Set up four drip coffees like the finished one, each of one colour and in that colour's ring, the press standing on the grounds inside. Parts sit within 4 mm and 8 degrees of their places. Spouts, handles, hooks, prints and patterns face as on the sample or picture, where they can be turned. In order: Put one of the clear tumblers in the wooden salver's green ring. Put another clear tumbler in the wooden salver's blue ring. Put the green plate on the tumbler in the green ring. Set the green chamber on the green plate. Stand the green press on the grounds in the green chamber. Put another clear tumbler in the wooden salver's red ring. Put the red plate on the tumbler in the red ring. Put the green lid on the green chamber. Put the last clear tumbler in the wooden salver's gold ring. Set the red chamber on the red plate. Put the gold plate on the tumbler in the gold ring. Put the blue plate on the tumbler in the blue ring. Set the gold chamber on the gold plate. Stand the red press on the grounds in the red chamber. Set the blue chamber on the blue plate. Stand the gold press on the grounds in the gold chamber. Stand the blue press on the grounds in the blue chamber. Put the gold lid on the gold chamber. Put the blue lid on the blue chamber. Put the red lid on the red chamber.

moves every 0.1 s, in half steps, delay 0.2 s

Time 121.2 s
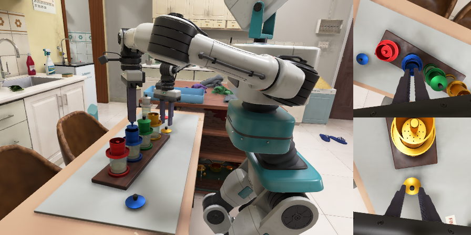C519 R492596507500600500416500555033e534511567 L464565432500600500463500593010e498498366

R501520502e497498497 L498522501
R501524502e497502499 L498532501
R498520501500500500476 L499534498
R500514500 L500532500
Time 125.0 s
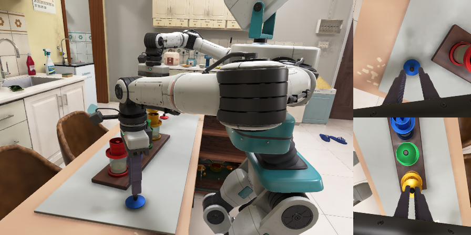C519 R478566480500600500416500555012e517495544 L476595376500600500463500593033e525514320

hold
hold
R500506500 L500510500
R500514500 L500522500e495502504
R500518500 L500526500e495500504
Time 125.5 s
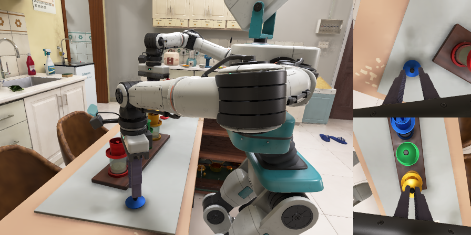C519 R478566480500600500416500555012e517496544 L476596376500600500463500593033e525515320

R500518500 L500520500500500500476
R500516500 L500512500
R500510500500500500513 L500506500
R501506502
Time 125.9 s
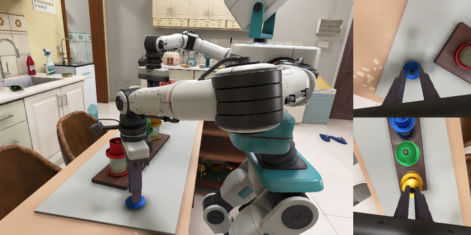C519 R478570480500600500416500555012e516497544 L476601376500600500463500593033e524515321

hold
R500502500
hold
L500500500500500500497
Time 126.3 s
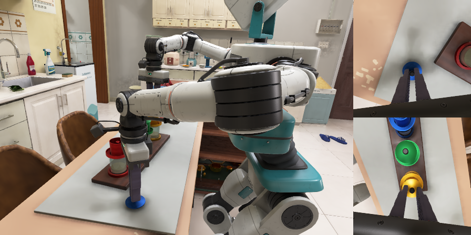C519 R478571480500600500416500555025e516498544 L476601376500600500463500593012e524515321

L500500500500500500505
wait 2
R500490500 L500492500
R501480502 L500482500
R501474508e510484505 L500464500
R502476516498502501508 L501448502
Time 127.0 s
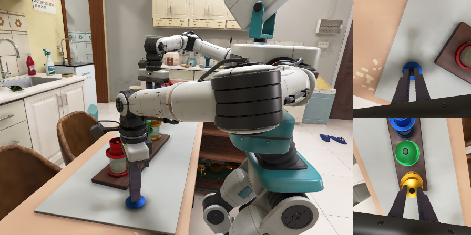C519 R478569480500600500416500555025e516497544 L476600376500600500463500593012e524515321

R504488537 L499430503
R507506557496500501500 L498420507
R507522576495500504500 L497418516
R510532590493500505500 L495424527e486466515
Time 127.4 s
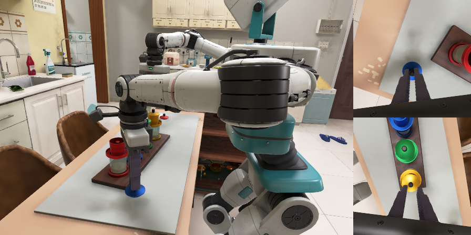C519 R479566486499600499417500555025e521496551 L476587376500600501463499593012e526511320

R510536594493500505500 L491434541
R510536596493500505500 L487444553
R510536596493500505500 L485454567
R510536596491500505500 L483462578
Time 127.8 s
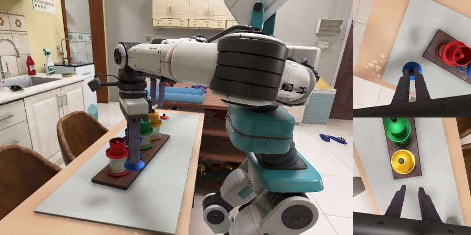C519 R480572505496600494417500555033e536504567 L474571383500600500463500593012e520504326

R510536596492500507500 L482472589
R510536596492500507500 L479482592e453474572
R510536596493500505500 L480488594
R510536596493500505500 L480492594
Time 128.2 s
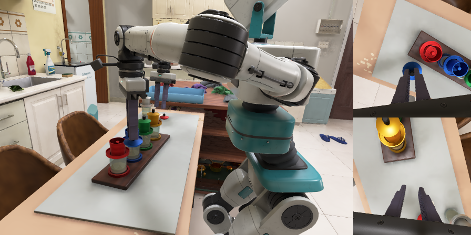C519 R483580526491599487417500555033e554513577 L471564401501600500463500593012e509499340

R508536595493500505500 L480498594
R509536592495500504500 L480500588
R508534578495500504500 L483506574
R507528561497500503500 L488512557
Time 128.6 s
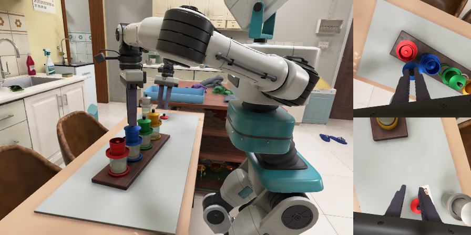C519 R485588547488597481416500555033e566517580 L466563421501600500463501593012e501497358

R504520541 L493514534
R503516522 L495514517
R501508508
hold
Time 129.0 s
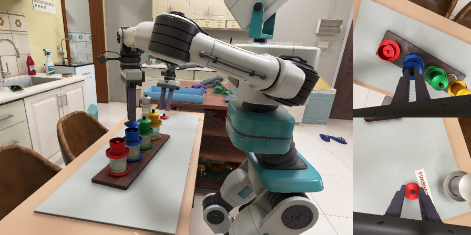C519 R486594559486597479416500555033e570519580 L464565432500600500463500593012e498498365

R500500500
R500500500 L500500500
R500502500
R500512500498500501500 L501508502
R502522499 L503514501
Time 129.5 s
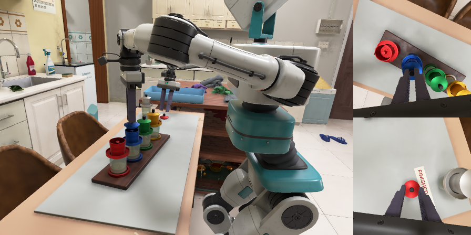C519 R486595559486597479416500555033e570519580 L464566432500600500463500593012e498498365

R503526501 L502518499
R500522500500500500476 L499518498
R500514500 L500516500
R500506500 L500512500500500500513
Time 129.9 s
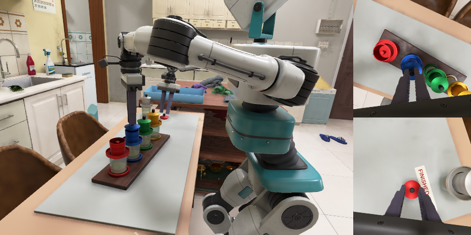C519 R486599559486597478416500555033e569519580 L464569433500600500463500593012e498500365

hold
hold
hold
R498500501500500500497 L500502500
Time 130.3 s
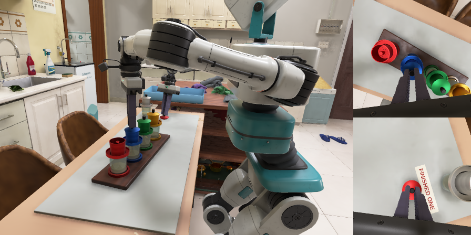C519 R486601559486597478416500555012e569520580 L464571433500600500463500593016e498501365

R498500501500500500497
R500500500500500500497
R500500500500500500497
R500500500500500500505
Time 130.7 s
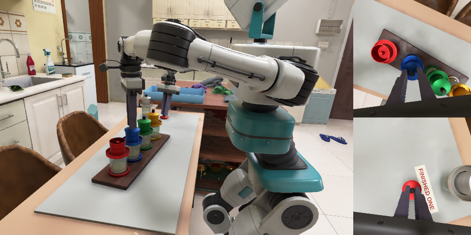C519 R486601559486597478416500555013e569520580 L464571433500600500463500593025e498501365

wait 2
R500490500 L500494500
R500478500 L500488500
R500458500 L501478497
R501438497 L502474493
